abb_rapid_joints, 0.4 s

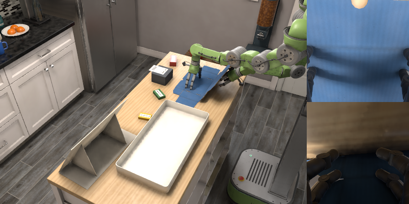R joints -39 -16 7 115 122 89 111, 459 -55 925, 70 -10 -71, 14 99 0, 55, tips 18 -36 147, 18 35 147, -18 37 146, -18 -35 147. L joints -18 47 15 19 151 96 -100, 636 12 894, 2 0 -100, 1 -100 0, 126, tips 18 75 146, 18 -75 147, -18 -76 146, -18 76 146. Torso joints 802. Base. Camera 20 1624 2133, 39 -66 -64, -87 -50 -1
T_ROB_R: MoveAbsJ [-39.1,-16.2,7.2,114.7,121.6,88.8,111.0], vmax, fine, tool0;
T_ROB_R: g_MoveTo 55.1;
T_ROB_R: Set_thumb [18.4,-35.7,147.1];
T_ROB_R: Set_index [18.4,35.4,146.8];
T_ROB_R: Set_middle [-18.4,36.7,146.4];
T_ROB_R: Set_ring [-18.4,-35.5,146.8];
T_ROB_L: MoveAbsJ [-18.5,47.2,15.1,18.6,150.6,96.0,-100.1], vmax, fine, tool0;
T_ROB_L: g_MoveTo 126.1;
T_ROB_L: Set_thumb [18.4,74.9,146.1];
T_ROB_L: Set_index [18.4,-74.8,146.6];
T_ROB_L: Set_middle [-18.4,-75.7,146.0];
T_ROB_L: Set_ring [-18.4,75.7,145.9];
Set_torso [802.0];
Set_base [0.0,0.0,0.0];

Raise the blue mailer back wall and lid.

T_ROB_R: MoveAbsJ [-32.3,-11.9,7.8,111.3,130.2,83.2,102.6], vmax, fine, tool0;
T_ROB_R: g_MoveTo 55.5;
T_ROB_R: Set_index [18.4,34.9,146.6];
T_ROB_R: Set_middle [-18.4,36.1,146.7];
T_ROB_R: Set_ring [-18.4,-35.0,146.6];
T_ROB_L: MoveAbsJ [-18.3,48.8,11.5,17.9,151.9,93.7,-99.3], vmax, fine, tool0;
T_ROB_L: g_MoveTo 118.4;
T_ROB_L: Set_thumb [17.4,68.8,148.0];
T_ROB_L: Set_index [18.4,-67.3,149.0];
T_ROB_L: Set_middle [-18.4,-61.7,150.1];
T_ROB_L: Set_ring [-18.4,66.2,148.9];
Set_torso [801.1];
Set_base [0.1,-0.2,0.0];
